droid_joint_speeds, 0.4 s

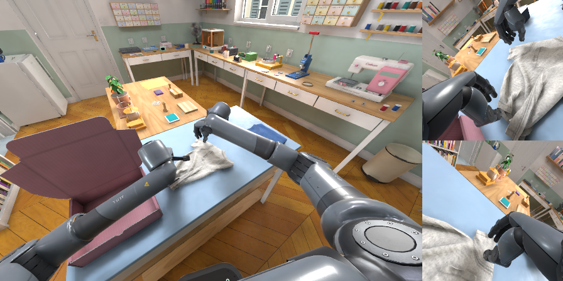R joints 46 40 -43 91 48 -64 22, 676 -110 84, 0 1 -100, 89 46 0, 28, tips 17 25 124, 26 69 125, 6 69 125, -15 69 121. L joints 35 36 -52 119 16 -92 65, 533 60 78, -1 4 -100, -100 1 1, 26, tips 17 -25 123, 25 -68 125, 6 -68 124, -14 -68 121. Torso joints 579. Base. Head -14 43. Camera 131 -21 579, 71 -18 -68, -25 -97 0

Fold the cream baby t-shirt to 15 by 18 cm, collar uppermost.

[0.21, -0.19, -0.04, -0.40, 0.02, 0.06, -0.07, 0.71, 0.000, 0.000, 0.000, 0.000, 0.000, 0.000, 0.000, 0.000, 0.000, 0.000, 0.000, 0.000, 0.10, -0.05, 0.01, -0.13, 0.03, -0.02, -0.04, 0.73, 0.000, 0.000, 0.000, 0.000, 0.000, 0.000, 0.000, 0.000, 0.000, 0.000, 0.000, 0.000, 0.000, 0.000, 0.000, 0.000, 0.00, 0.00]
